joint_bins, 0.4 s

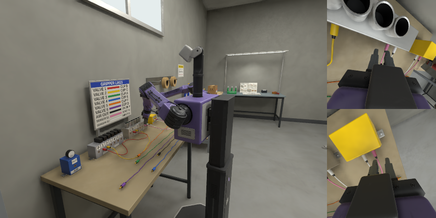R joints 119 45 40 73 -45 -70 37, 634 -386 82, 21 -1 -98, -5 -100 0, 22. L joints 120 -13 43 70 -40 -44 99, 594 -116 83, 38 -22 -90, 33 -87 36, 20. Torso joints 726. Base. Camera -344 952 521, 55 -80 -22, -83 -56 -2

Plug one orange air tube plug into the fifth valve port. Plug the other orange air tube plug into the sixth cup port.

141 133 112 138 120 130 183 61 159 132 107 166 138 127 177 55 127 128 128 128
